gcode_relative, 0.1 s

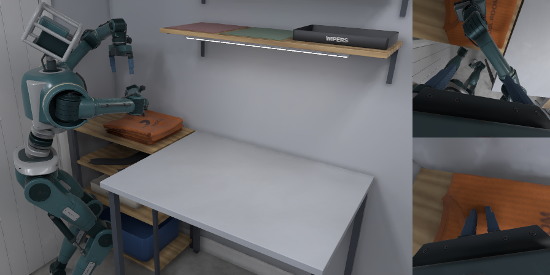R 488 269 876, 34 51 -79, 83 -56 0, 20. L 351 89 1170, 3 -6 -100, 49 -87 7, 109. Base. Camera -131 -1750 1601, 42 82 -38, 89 -45 2

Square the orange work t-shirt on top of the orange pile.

T1 G91 G1 X-0.1 Y0.2 Z-1.6
